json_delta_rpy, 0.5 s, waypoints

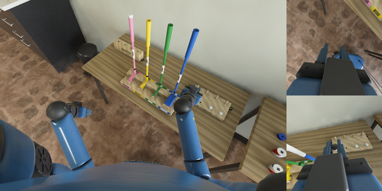R 570 -234 223, 78 -46 -43, -51 -86 0, 21. L 378 349 188, 41 0 -91, 0 -100 0, 40. Base. Camera 98 8 872, 52 6 -85, 11 -99 0

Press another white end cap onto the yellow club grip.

{"right": {"position": {"x": 1.4, "y": 131.8, "z": 154.3}, "rotation": {"roll": -0.5, "pitch": -1.0, "yaw": -0.6}, "grip": 0.00}, "left": {"position": {"x": 0.1, "y": 0.1, "z": 0.0}}, "base": {"forward": 0.0, "left": -0.1, "turn_left": 0.0}}
